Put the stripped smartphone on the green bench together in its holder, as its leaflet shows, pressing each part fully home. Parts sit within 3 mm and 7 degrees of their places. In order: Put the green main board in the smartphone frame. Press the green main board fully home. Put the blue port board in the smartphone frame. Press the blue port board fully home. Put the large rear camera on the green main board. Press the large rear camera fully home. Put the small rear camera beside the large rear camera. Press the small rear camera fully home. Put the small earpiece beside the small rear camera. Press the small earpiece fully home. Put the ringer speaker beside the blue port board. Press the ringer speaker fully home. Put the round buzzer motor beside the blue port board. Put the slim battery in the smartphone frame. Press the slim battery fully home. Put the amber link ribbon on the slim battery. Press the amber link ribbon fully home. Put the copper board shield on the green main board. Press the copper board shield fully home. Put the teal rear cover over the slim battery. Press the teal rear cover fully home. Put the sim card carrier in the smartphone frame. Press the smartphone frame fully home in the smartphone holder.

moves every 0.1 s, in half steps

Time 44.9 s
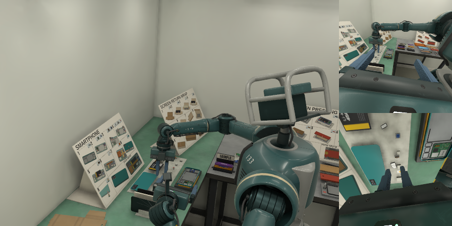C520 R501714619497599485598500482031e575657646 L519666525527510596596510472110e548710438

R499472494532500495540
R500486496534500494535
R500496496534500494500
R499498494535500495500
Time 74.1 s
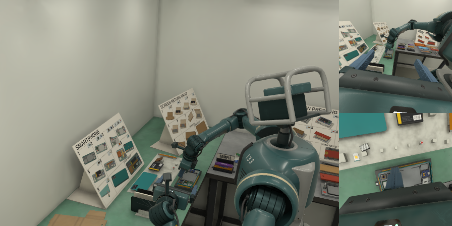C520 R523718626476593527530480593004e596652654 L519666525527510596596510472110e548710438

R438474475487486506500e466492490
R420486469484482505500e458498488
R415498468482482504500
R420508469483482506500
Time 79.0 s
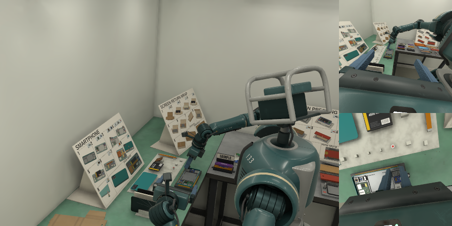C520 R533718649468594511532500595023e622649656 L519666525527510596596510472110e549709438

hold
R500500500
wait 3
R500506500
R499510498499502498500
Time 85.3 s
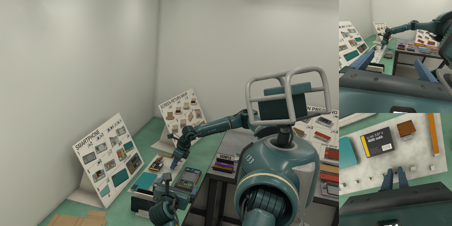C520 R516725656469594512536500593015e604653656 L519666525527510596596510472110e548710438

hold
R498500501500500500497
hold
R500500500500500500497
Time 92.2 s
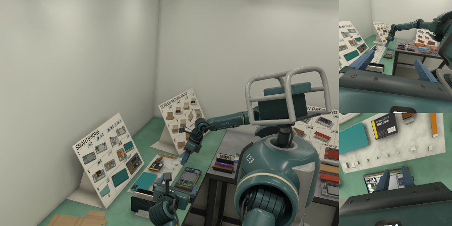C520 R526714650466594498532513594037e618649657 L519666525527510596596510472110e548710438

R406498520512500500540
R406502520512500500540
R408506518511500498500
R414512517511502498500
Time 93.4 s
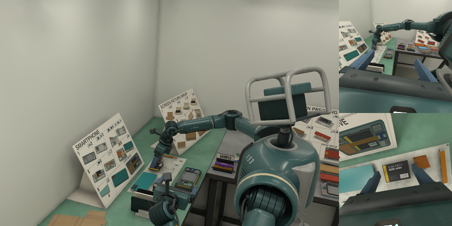C520 R493720657467594511532500595086e584654650 L519666525527510596596510472110e548710438

hold
hold
R500508500
R500516500
R500518500
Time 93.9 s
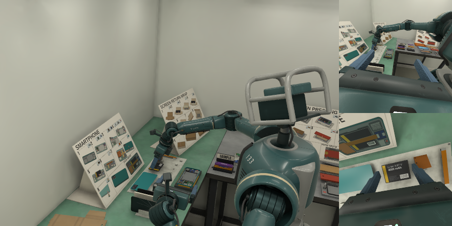C520 R493722657467594511533500595086e584655650 L519666525527510596596510472110e548710438

R500514500
R502510499
R500506500
hold
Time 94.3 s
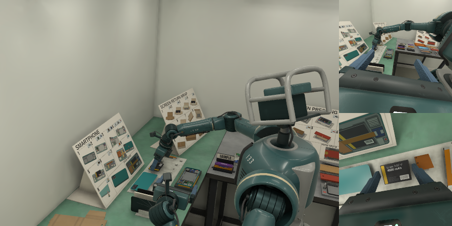C520 R493724657467594511533500595086e584656650 L519666525527510596596510472110e548710438

R499502498
R499500498500500500494
R500500500
R500500500500500500494
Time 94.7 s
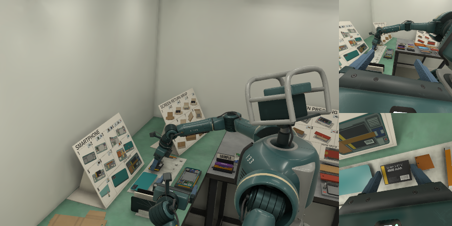C520 R493724657467594511532500595080e584656650 L519666525527510596596510472110e548710438

R500500500500500500493
hold
hold
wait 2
R505478497
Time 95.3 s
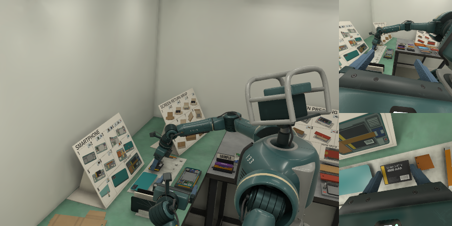C520 R493724657467594511532500595077e584656650 L519666525527510596596510472110e548710438

R515458493
R540452481e539472518
R565460465
R583474456
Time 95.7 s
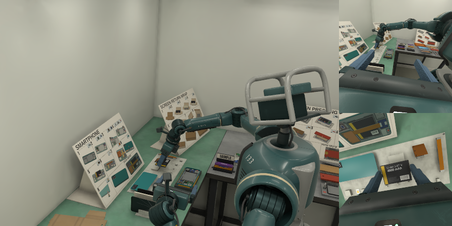C520 R503714651467594512532500595077e592651654 L519666525527510596596510472110e548710438

R590488452
R594496450
R594502450
R589508450
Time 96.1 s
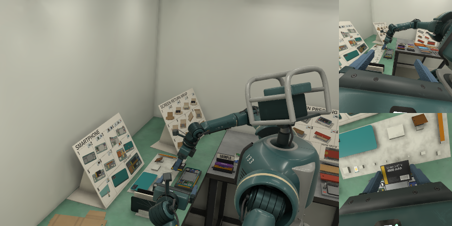C520 R523714640467594512532500595077e609650657 L519666525527510596596510472110e548710438

R581514456
R558520469
R537524480
R517518490
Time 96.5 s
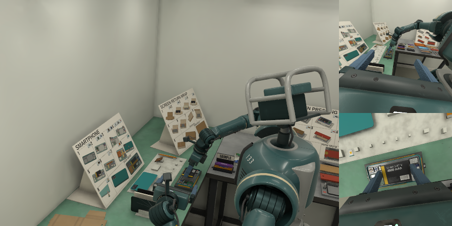C520 R534718634467594511532500595077e619650657 L519666525527510596596510472110e548710438

R505510497
hold
R500502500
hold
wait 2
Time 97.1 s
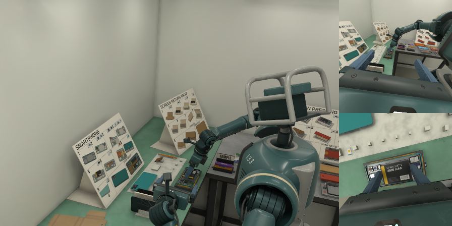C520 R534719634467594511532500595077e619650657 L519666525527510596596510472110e548710438

R498506501
R498510501
R498512501
R500508500
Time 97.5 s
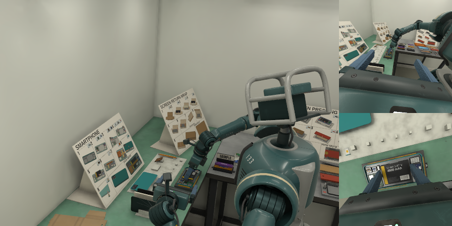C520 R534721634467594511532500595077e618651657 L519666525527510596596510472110e548710438

R500506500
R500504500
hold
R500502500500500500510
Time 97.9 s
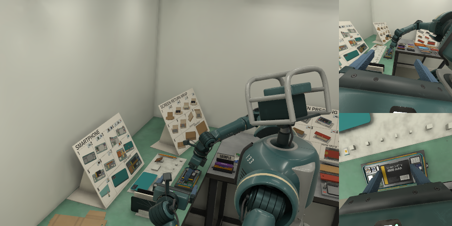C520 R534722634467594511532500595078e618651657 L519666525527510596596510472110e548710438

R500500500500500500505
hold
R500500500
hold
R500496500
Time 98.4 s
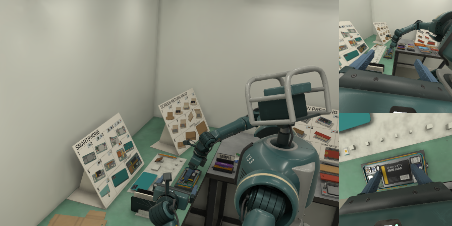C520 R534722634467594511532500595082e618651657 L519666525527510596596510472110e548710438

R500492500
R500492500
hold
hold
hold
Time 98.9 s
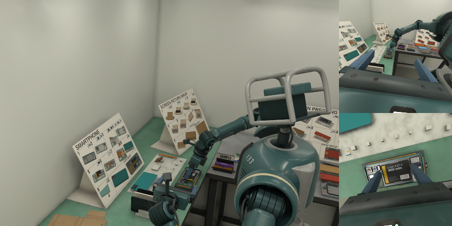C520 R534720634467594511532500595082e618651657 L519666525527510596596510472110e548710438

R498500501498500497500
R497498502498500492460
R496498500499500494460
R497500499499500498460
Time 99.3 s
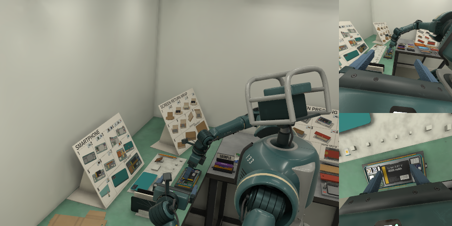C520 R534720634471595510532500595071e616651657 L519666525527510596596510472110e548710438

R500500500
hold
hold
hold
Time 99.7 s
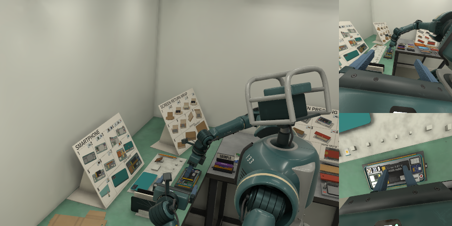C520 R534720634471595510532500595040e617651657 L519666525527510596596510472110e548710438

hold
hold
R500504500
R500508500
R500510500
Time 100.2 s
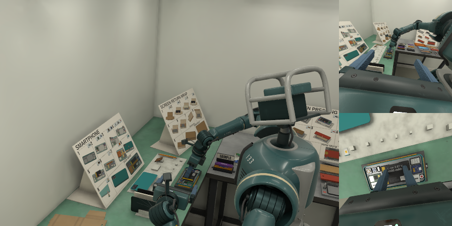C520 R533721634471595510532500595040e616651657 L519666525527510596596510472110e548710438

R500512500
hold
hold
hold
R498488504e498490501
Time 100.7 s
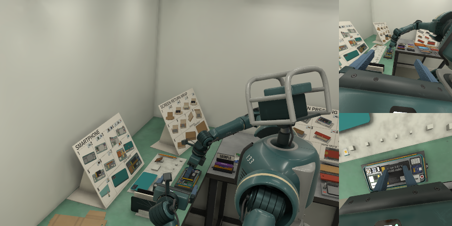C520 R533721634470595510532500595040e616651657 L519666525527510596596510472110e548710438

R492468514500500500480
R478458544
R467466572
R456480590501500502500
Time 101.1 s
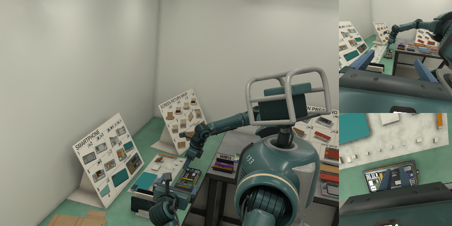C520 R529714643470595510533500595020e616649657 L519666525527510596596510472110e548710438

R452488595
R452496595501500502500
R452498595502500503500
R452504597
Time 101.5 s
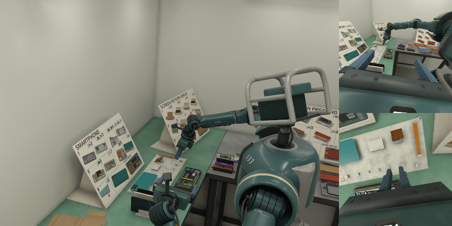C520 R521713661469595510532500595020e610649657 L519666525527510596596510472110e548710438

R452508595502500503500
R455516588
R460522581502502503500
R472530557
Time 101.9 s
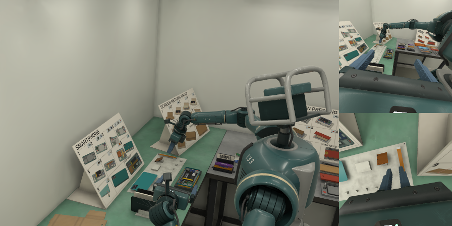C520 R511715681468594511532500595020e598652655 L519666525527510596596510472110e548710438

R485532533501500502500
R494522513
R498512504
hold
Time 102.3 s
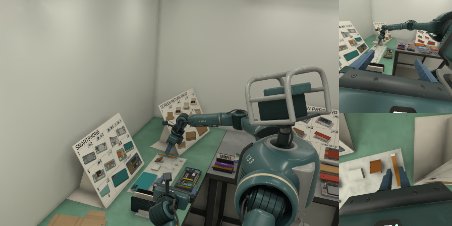C520 R508721688467594511533500595020e594654654 L519666525527510596596510472110e548710438

hold
hold
hold
hold
R500508500e497496499
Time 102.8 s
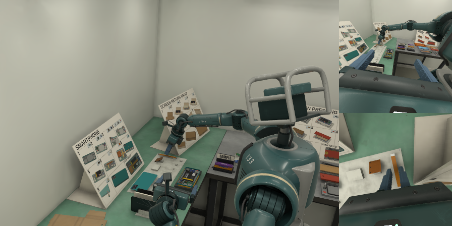C520 R508721688467594511533500595020e594654654 L519666525527510596596510472110e548710438

R500516500
R500518500
R500516500
R500508500
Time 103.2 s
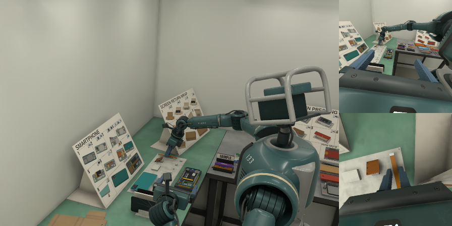C520 R508724688467594511533500595020e593655653 L519666525527510596596510472110e548710438

R499504498
hold
R500502500
R500502500500500500496
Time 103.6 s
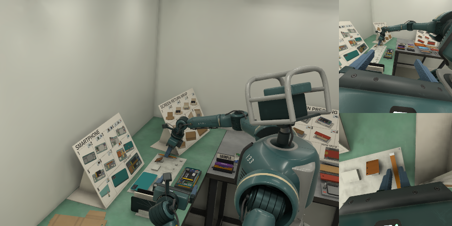C520 R508725688467594511533500595020e593655653 L519666525527510596596510472110e548710438

hold
R500500500
R500500500500500500496
hold
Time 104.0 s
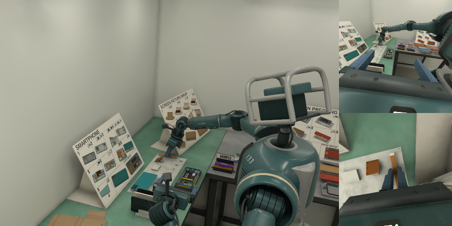C520 R508725688467594511533500595012e593655653 L519666525527510596596510472110e548710438

R500500500500500500497
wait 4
R503478498500502500500
R505460492500506500500
R511456479500518500500
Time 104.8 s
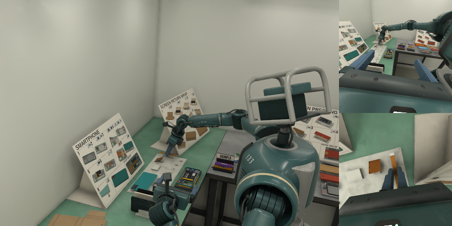C520 R508722687467594512534500594011e595653654 L519666525527510596596510472110e548710438

R519464465500530500500
R523474460500534500500
R524482459500536500500
R523488458500538500500
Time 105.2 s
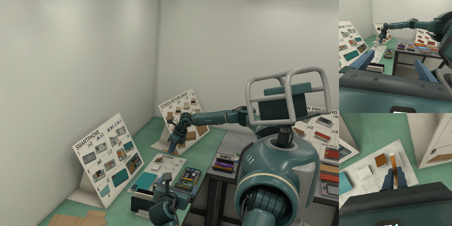C520 R513715679470593520556500583011e601650656 L519666525527510596596510472110e548710438

R523492458500538500500
R523494458499536498500
R523496458499536498500
R523498458500536500500
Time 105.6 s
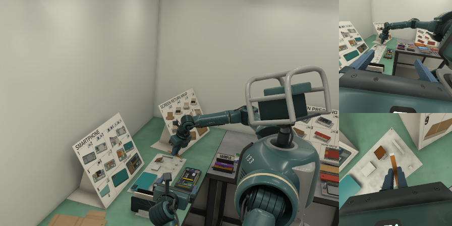C520 R518713669477593527577500564011e604649656 L519666525527510596596510472110e548710438

R523500458500538500500
R523500458497538499500
R522500456497536499500e493494500
R525500457500536500500
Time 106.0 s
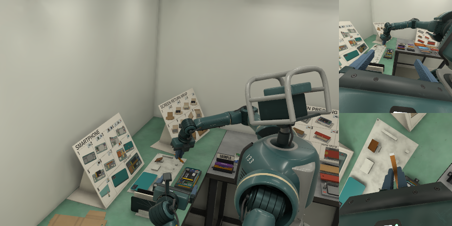C520 R523713660485594532591501541011e603649656 L519666525527510596596510472110e548710438

R523500458500536500500
R523502458499536498500
R523504458499536498500
R523504458500538500500
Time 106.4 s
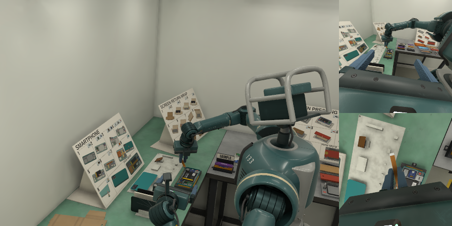C520 R527713652493594534598500518011e600649656 L519666525527510596596510472110e548710438

R523504458500538500500
R523504458500536500500
R523506458500536500500
R522510459499534498500
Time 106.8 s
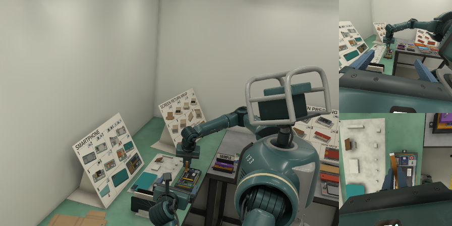C520 R533714641504594535599501486011e596650655 L519666525527510596596510472110e548710438

R519512462499532498500
R516516472500524500500
R512518481500516500500e489498497
R505514492e495500499
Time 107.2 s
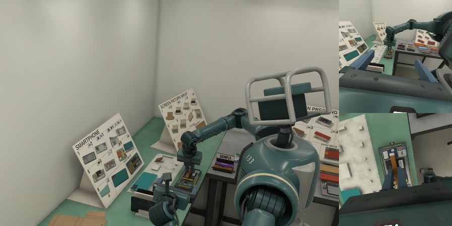C520 R536718635511594533595500468011e593652654 L519666525527510596596510472110e548710438

R499506498e497500499
R500504500e500502500
hold
hold
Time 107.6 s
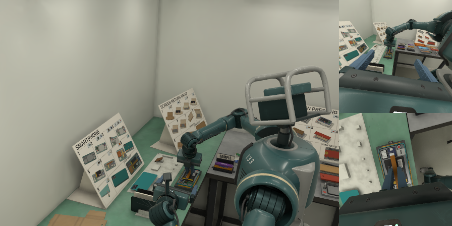C520 R536719635511594533595500468011e593652654 L519666525527510596596510472110e548710438

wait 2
R500506500500502500500
R500510500
R500512500
R500510500
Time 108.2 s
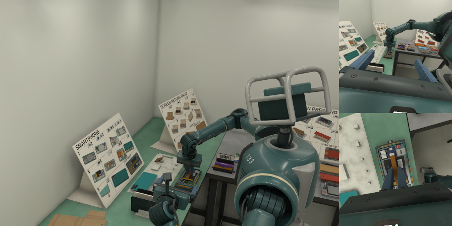C520 R536720635511594533594500467011e593653654 L519666525527510596596510472110e548710438

R500506500
R500504500
hold
R500502500500500500505
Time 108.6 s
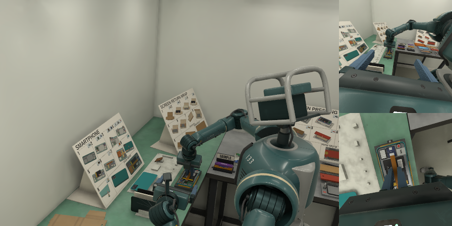C520 R536721635511594533594500467011e592653653 L519666525527510596596510472110e548710438

hold
R500500500
R500496500
R500492500
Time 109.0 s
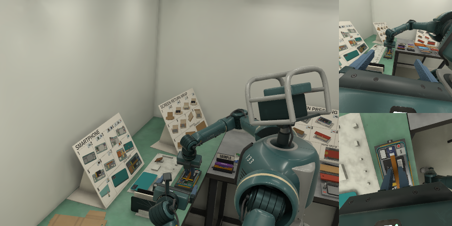C520 R536721635511594533594500467016e592653653 L519666525527510596596510472110e548710438

R500492500
hold
hold
hold
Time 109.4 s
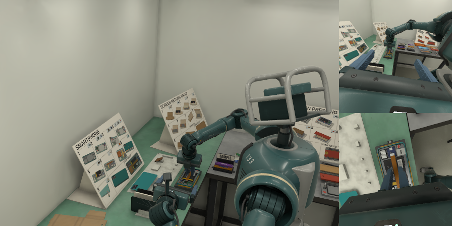C520 R536720635511594533594500467016e593653654 L519666525527510596596510472110e548710438

R499500503494500501500
R500500504490500503484
hold
R501500502
